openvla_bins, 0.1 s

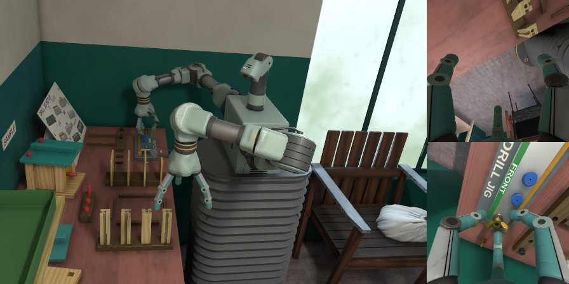R -332 -59 2039, -3 87 50, -100 2 -8, 46, tips 0 -31 147, 27 16 146, -27 16 147. L -90 153 1162, -10 89 44, -18 -45 87, 142, tips 0 82 147, 71 -41 147, -71 -41 147. Base. Camera 946, 10 -89 -44

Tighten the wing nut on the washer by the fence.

128 127 127 124 125 132 84 128 128 128 128 128 128 128 128 128 128 128 128 128 128 128 255 128 128 128 128 128 128 128 128 128 128 128 128
